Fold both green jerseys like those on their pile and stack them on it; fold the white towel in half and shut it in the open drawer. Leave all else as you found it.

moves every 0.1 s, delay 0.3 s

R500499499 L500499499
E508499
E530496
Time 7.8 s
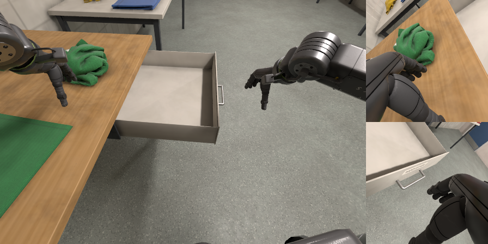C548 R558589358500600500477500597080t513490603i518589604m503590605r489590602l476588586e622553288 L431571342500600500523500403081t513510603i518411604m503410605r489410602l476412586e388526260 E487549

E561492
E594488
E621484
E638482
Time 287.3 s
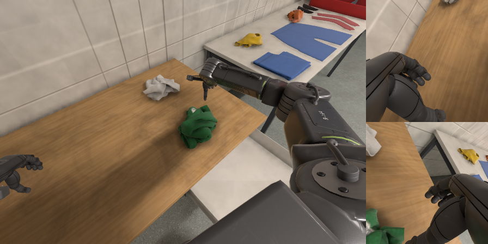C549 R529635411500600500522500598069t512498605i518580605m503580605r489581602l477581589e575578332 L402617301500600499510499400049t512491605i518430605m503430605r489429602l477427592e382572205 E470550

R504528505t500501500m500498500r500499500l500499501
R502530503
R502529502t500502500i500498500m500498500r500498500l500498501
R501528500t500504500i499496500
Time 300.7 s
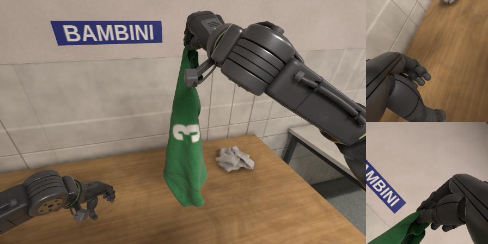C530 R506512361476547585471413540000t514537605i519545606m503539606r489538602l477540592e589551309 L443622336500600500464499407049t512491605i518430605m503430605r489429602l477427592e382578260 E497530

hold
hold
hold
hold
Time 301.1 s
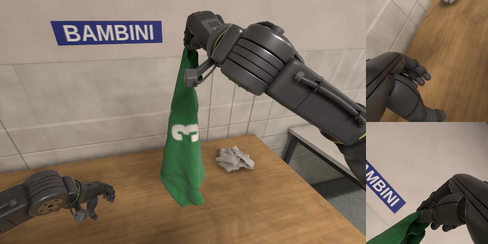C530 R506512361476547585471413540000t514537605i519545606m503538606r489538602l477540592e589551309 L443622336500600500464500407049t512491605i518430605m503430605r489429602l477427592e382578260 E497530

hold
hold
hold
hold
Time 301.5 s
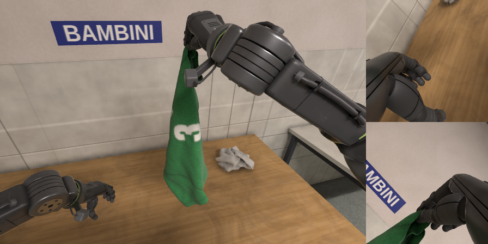C530 R506512361476547585471413540000t514537605i519545606m503538606r489538602l477540592e589551309 L443622336500600500464500407049t512491605i518430605m503430605r489429602l477427592e382578260 E497530

L502498499500499498500t500501500m500499500
L503497499501498495500i500499500
L504496498501497491500
L505495498502496488500r500499500l500499500
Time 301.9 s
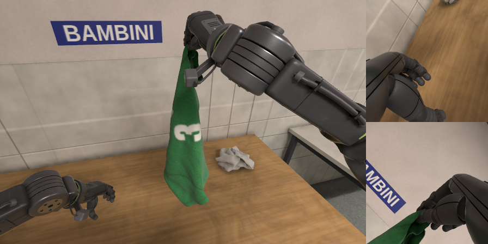C530 R506512361476547585471413540000t514537605i519545606m503538606r489538602l477540592e589551309 L443622336500600500464500407049t512492605i518430605m503430605r489429602l477427592e382578260 E497530

L506494498502495486500
L507494498502494484500t500501500m500499500
L508494498502493483500
L508494498502493483500i500499500l500498499
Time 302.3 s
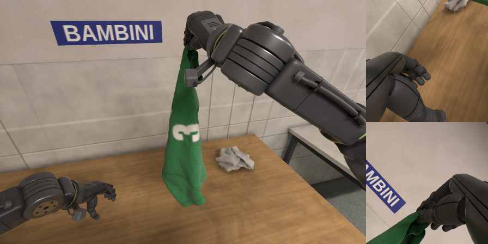C530 R506512361476547585471413540000t514537605i519545606m503538606r489538602l477540592e589551309 L445621336513599502469506405051t512492605i518429605m503429605r489428602l477426592e381578257 E497530

L508495498502493483500
L509495498501494483500t500501500r500499500
L509495498501494483500
L509495498502494484500i500499500m500499500
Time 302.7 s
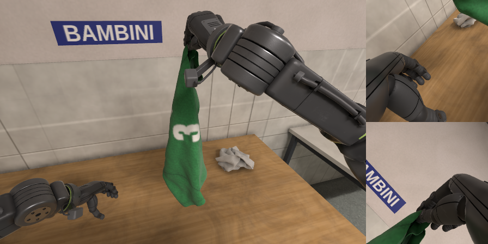C530 R506512361476547585471413540000t514537605i519545606m503538606r489538602l477540592e589551309 L448619336532594506479513403052t512493605i518428605m503428605r489428602l477426592e380578253 E497530

L509495498502493484500
L510495498502493484500t500501500r500499500
L510496498501493484500
L510496498501494484500i500499500m500499500
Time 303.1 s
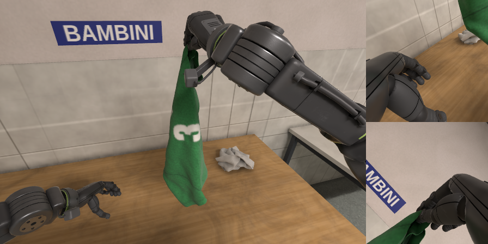C530 R506512361476547585471413540000t514537605i519545606m503538606r489538602l477540592e589551309 L451617336548587510488518402053t512493605i518428605m503428605r489427602l477427592e379578251 E497530

L510496498502494484500
L510496499502494485500t500501500m500499500r500499500
L510496499501494485500m500499500
L510496499501495485500t500502500i500499500m500499500r500498500
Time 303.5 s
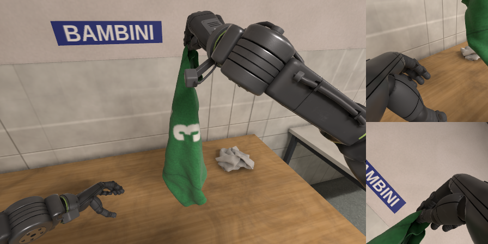C530 R506512361476547585471413540000t514537605i519545606m503538606r489538602l477540592e589551309 L455615336564575517501521402055t512494605i518427605m503427605r489427602l477427592e379581248 E497530

L511497499500495484500m500499500r500499500
L511497499500495484500i500498500m500498500r500499500l499496499
L511497499499496484500r500499500
L511497499499497483500t500502500
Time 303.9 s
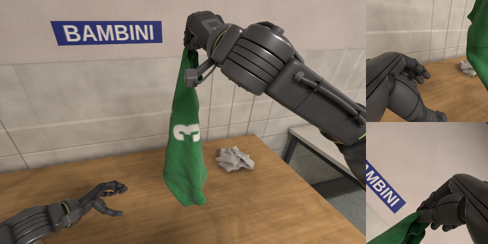C530 R506512361476547585471413540000t514537605i519545606m503538606r489538602l477540592e589551309 L458614337575562523512521403057t512496605i518426605m503426605r489425602l477427592e381586246 E497530

L511498499499497483500r500499500l500498499
L511498500498497482500i500499500m500499500r500498500l500498499
L511498500498498482500
L512498500498498482500t500501500i500498500m500498500
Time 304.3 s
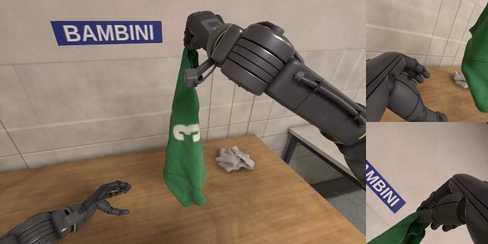C530 R506512361476547585471413540000t514537605i519545606m503538606r489538602l477540592e589551309 L462612337585545525520517403060t512497605i518425605m503424605r489424602l477423591e384594244 E497530

L512498500498498482500
L512498500498499481500t500502500r500499500
L511498500498499482500
L511499500498499484500i500499500m500499500l500496499
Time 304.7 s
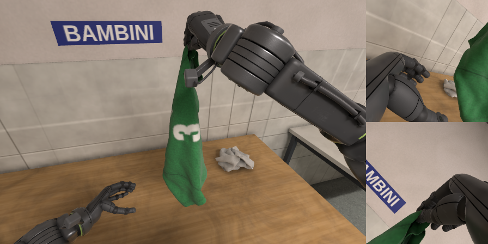C530 R506512361476547585471413540000t514537605i519545606m503538606r489538602l477540592e589551309 L466611337593527527525510404062t512498605i518423605m503423605r489423602l477424591e388602242 E497530

L509499500498499487500
L507499500498500490500
L504499499499500494500
hold
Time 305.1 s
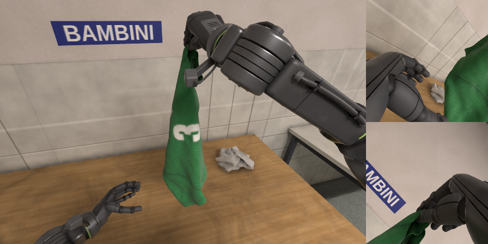C530 R506512361476547585471413540000t514537605i519545606m503538606r489538602l477540592e589551309 L470610338596508527527502404065t512499605i518422605m503422605r489422602l477422590e393609241 E497530

hold
hold
hold
hold
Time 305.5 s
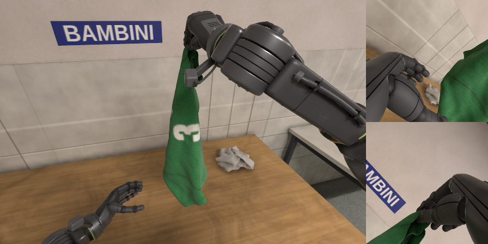C530 R506512361476547585471413540000t514537605i519545606m503538606r489538602l477540592e589551309 L471610338596503527527500404065t512499605i518422605m503422605r489422602l477420590e394610241 E497530

hold
L501500498
hold
hold
L501499499
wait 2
L502499504500504500500t500501500i500499500r500499500
L501499510500508500500t500502500i500498500m500498500r500497500l500498499
L500500517500512500500
L497501523500515500500t500503500i500497500m500497500r500497500l499498499
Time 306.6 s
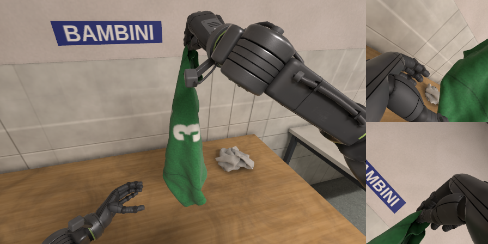C530 R506512361476547585471413540000t514537605i519545606m503538606r489538602l477540592e589551309 L471610338596503527527500404065t512500605i518422605m503422605r489422602l477420590e394610242 E497530

L496502527500517501500l499498499
L497501527500519501500t500503500i500497500m500497500r500498500
L502500524500518502500r500498500l500498499
L508500521499517502500t501502500i499498500m500497500r500497500l500498499
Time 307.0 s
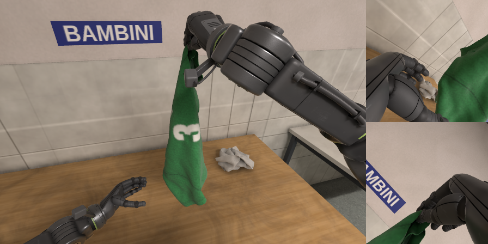C530 R506512361476547585471413540000t514537605i519545606m503538606r489538602l477540592e589551309 L472610344599502512512500401071t512502605i518419605m503419605r489419602l477419589e388592260 E497530

L512500517499513502500t501502500i499498500m500497500r500497500l500498499
L515500513500510502500m500498500r500498500
L517500508
L520499505t500499500i500501500r500501500l500498499
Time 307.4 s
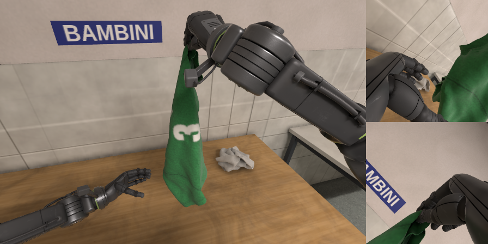C530 R506512361476547585471413540000t514537605i519545606m503538606r489538602l477540592e589550309 L472611351600502493493500400076t512505605i518417605m503417605r489417602l476417588e391583273 E497530

L524499501t500494501i500504501m500502500l500501501
L529499498500500500500t500498500i500502500r500502500l500498499
L531500496t500495501i500503500l500503502
L531499494t500489501i500506500m500504500r500502500
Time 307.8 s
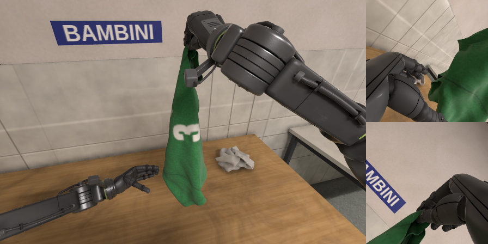C530 R506512361476547585471413540000t514537605i519545606m503538606r489538602l477540592e589550309 L478611355599504484484500401078t513506605i517415605m503415605r489415602l476415587e396582280 E497530

L526499494t500499500i501500500m500501500
L520499494t500493500i500503500m500503500
L512499495t499507498i500497499m500499500
Li500498500
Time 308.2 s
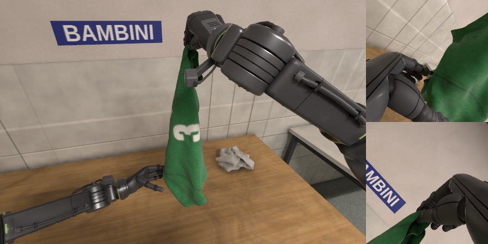C530 R506512361476547585471413540000t514537605i519545606m503538606r489538602l477540592e589550309 L489611354599504484484500401065t513497606i517421606m503418605r489417602l476417588e400585283 E497530

Li500497500m500499500
Lt500503500
hold
hold
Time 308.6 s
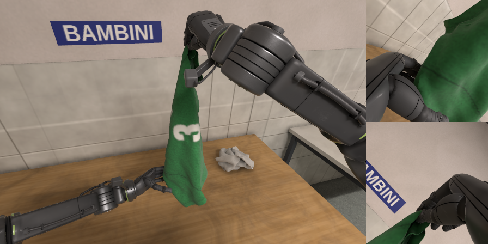C530 R506512361476547585471413540000t514537605i519545606m503538606r489538602l477540592e589550309 L493611353599504484484500401069t513500605i517420605m503419605r489418602l476417589e401586284 E497530

Lt500497500m500501500r500501500l500501501
Lt500491501i500503501m500502500
Lt500498500i500502500m500501500r500503500l500502501
Lt500491501i500506500m500504500
L500500499t500502499i500499499m500502500l501500500
Lt500498500i500499500l500501500
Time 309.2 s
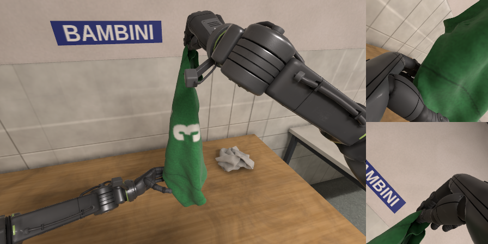C530 R506512361476547585471413540000t514537605i519545606m503538606r489538602l477540592e589550309 L493611353599504484484500401067t512499605i517419606m503419605r489418602l476419589e401586284 E497530

Lt501489499i500504500m500504500r500503500l500503501
L500499499t500499500i500501500m500501500l500503501
Lt501489500i500507500m500504500
Lt500507499i500500499m500500501l501502501
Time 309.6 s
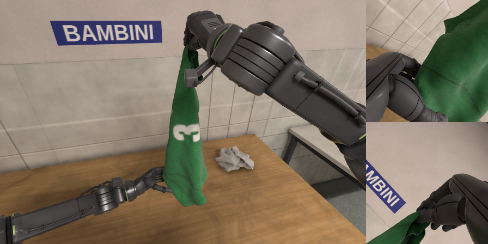C530 R506512361476547585471413540000t514537605i519545606m503538606r489538602l477540592e589550309 L493611353599504484484500401061t513495605i517421606m503422605r489421602l477421590e401586284 E497530

L500500499t500503500i500499500m500501500r500503500l500502501
L499500499i500501500m500502500l500502501
Lt500501500i500501500m500501500r500505500l500504501
Lt500491500i500506500m500501500
Lt500500499i500501500m500502500r500502500l500502500
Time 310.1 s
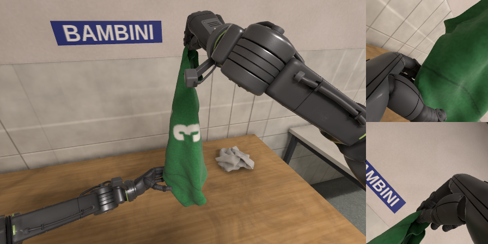C530 R506512361476547585471413540000t514537605i519545606m503538606r489538602l477540592e589550309 L493611353599504484484500401057t513494605i517424605m503424606r489424602l477423591e401586284 E497530

Lt500496500i500503500
Lt500503500i500501500m500503500
Lt500501500
Lt500501500m500501500r500503500l500502500
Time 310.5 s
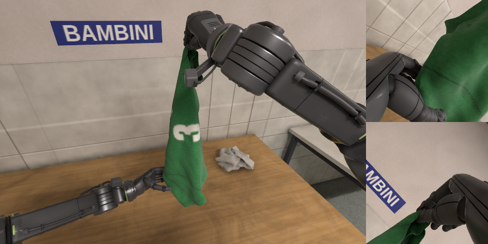C530 R506512361476547585471413540000t514537605i519545606m503538606r489538602l477540592e589550309 L493611353599504484484500401051t513491605i517428605m503426605r489428602l477427592e401586284 E497530

L500500499t500492500i500503500m500501500
Lt500498500i500502500m500502500r500502500l500502500
Lt500492500i500504500m500503500r500501500
Lt500502500i500501500
Lt500501500m500501500r500503500l500503500
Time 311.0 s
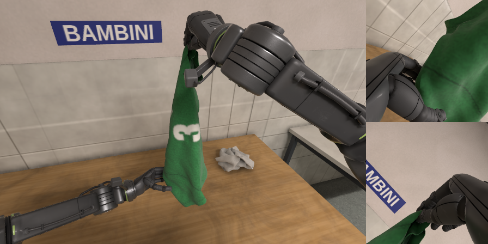C530 R506512361476547585471413540000t514537605i519545606m503538606r489538602l477540592e589550309 L492611353599504484484500401045t513488605i517431605m503429605r489431602l477429592e401586284 E497530

Lt500496500i500503500m500502500
L499500499t500498500i500502500m500502500r500502500
Lt500496500i500502500r500503500l500503500
Lt501485497i500509499m500506499
Lt500498500i500501500m500501500
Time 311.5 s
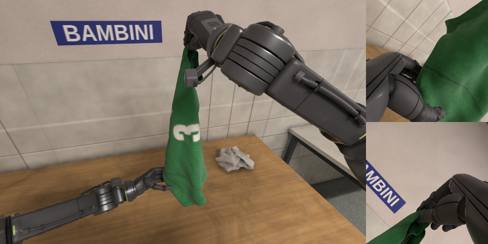C530 R506512361476547585471413540000t514537605i519545606m503538606r489538602l477540592e589550309 L492611353599504484484500401040t513485605i517434605m503432605r489433602l477432592e401586284 E497530

Lt500491498i500506499m500504499r500504500l500503500
Lt499505501i501500500m500503500r500503500
Lt499501500i500503500m500505500r500505500l500505500
L499500499m500504501
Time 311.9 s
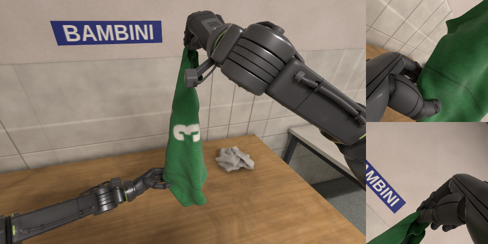C530 R506512361476547585471413540000t514537605i519545606m503538606r489538602l477540592e589550309 L492612354599504484484500401029t513478604i517438605m503436605r489435602l477434592e401586284 E497530

Lt500495499i500502500m500501500
Lt500500501i500501500m500502500
Lt501495499i500503499m500502499
Lt500501501i500501500m500502500r500502500l500502500
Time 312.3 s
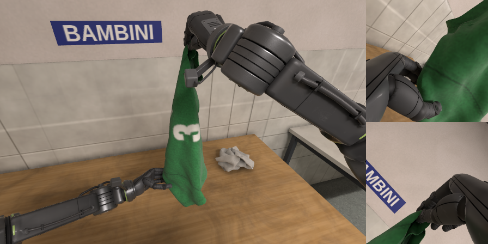C530 R506512361476547585471413540000t514537605i519545606m503538606r489538602l477540592e589550309 L492612354599504484484500401027t512480604i517441605m503440605r489440602l477439592e401586284 E497530

Lt501495499i500502500r500505500l500505500
Lt501487496i500506499m500503499r500505500
Lt500499500i500499500m500501500r500502500l500502500
Lt500494499i500503500m500502500r500503500l500503500
L500500499t499506502i500499501r500501500l500501500
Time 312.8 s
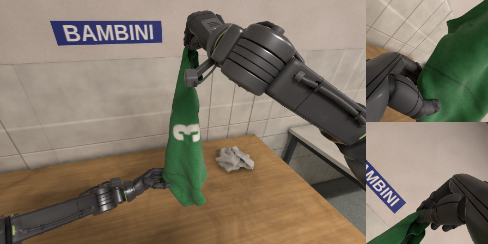C530 R506512361476547585471413540000t514537605i519545606m503538606r489538602l477540592e589550309 L492612354599504484484500401017t513473603i518444605m503443605r489445602l477443592e401586283 E497530

Lt500499500i500501500r500502500l500502500
Lt501488496i500507498m500504499r500503500l500502500
L500499498t503477490i499513496m500507498l500503500
Lt503476488i499514495m500508497
L499499499t502482491i500511496m500507498r500502500l500502500
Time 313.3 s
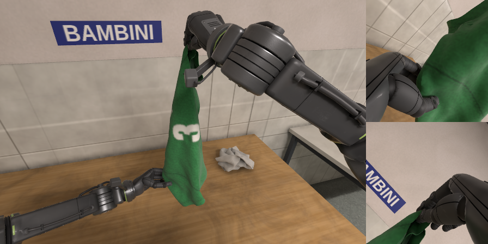C530 R506512361476547585471413540000t514537605i519545606m503538606r489538602l477540592e589550309 L492612354599504484484500401015t513472603i518445605m504444605r489447602l477445592e401586284 E497530

Lt503485492r500502500l500502500
L500500499t503483491i500513495
Lt502482490i499514495m500505498r500503500l500503500
L500500498t502482490
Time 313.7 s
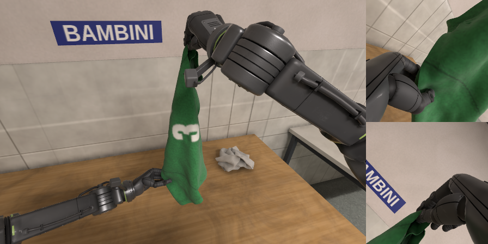C530 R506512361476547585471413540000t514537605i519545606m503538606r489538602l477540592e589550309 L491612354599504484484500401000t514460600i518450604m503450603r489450602l477448592e401586283 E497530

Li498515494m501505498
Lt502483490i498516494m501505498r500501500l500502500
L500500499r500501500
hold
